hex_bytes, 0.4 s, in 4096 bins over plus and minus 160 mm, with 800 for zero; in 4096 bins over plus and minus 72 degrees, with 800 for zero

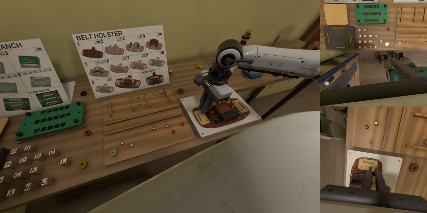R 193 432 325, 0 100 0, -30 0 95, 13. L -378 159 0, 0 100 0, 90 0 43, 128. Base. Head -25 52. Camera 473, 0 79 62, 100 0 0

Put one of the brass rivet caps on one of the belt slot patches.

7FC7FD860800800800FFF800800800800800800000800800800800800
